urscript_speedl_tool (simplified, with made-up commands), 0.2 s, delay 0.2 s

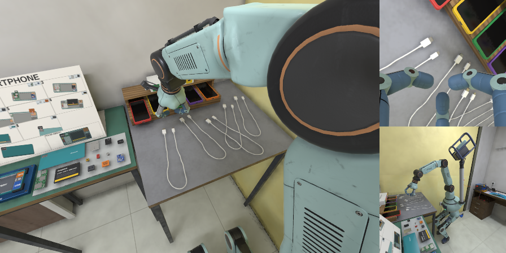R -67 421 480, -8 93 36, 73 -19 66, 21, tips 0 -21 133, 15 8 132, -15 8 132. Base. Head -22 47. Camera 572, 0 73 68, 100 0 0

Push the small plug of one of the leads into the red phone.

speedl(in_tool([-0.027, -0.016, 0.083, 0.00, 0.00, 0.00]), a=5)
rq_move(244)
set_thumb([0.000, 0.030, -0.020])
set_index([-0.044, -0.025, -0.030])
set_middle([0.044, -0.025, -0.030])
set_base([0.000, 0.000, 0.00])
set_head([0.00, 0.00])
